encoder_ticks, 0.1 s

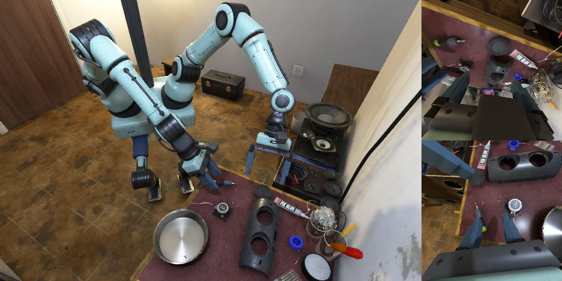R joints -44 41 -17 93 18 18 129, 423 158 74, 27 48 -83, 87 -49 0, 45. L joints 7 19 -14 90 32 38 95, 476 303 109, 44 -32 -84, 60 80 0, 94. Torso joints 15. Camera 823 35 624, -71 20 -67, 27 96 -1
1550,2519,1859,3101,2248,2253,3519,45,2130,2268,1894,3076,2415,2482,3132,94,15

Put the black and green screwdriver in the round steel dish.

1616,2469,1959,3190,2241,2223,3404,45,2175,2139,1886,3227,2432,2487,3047,94,14
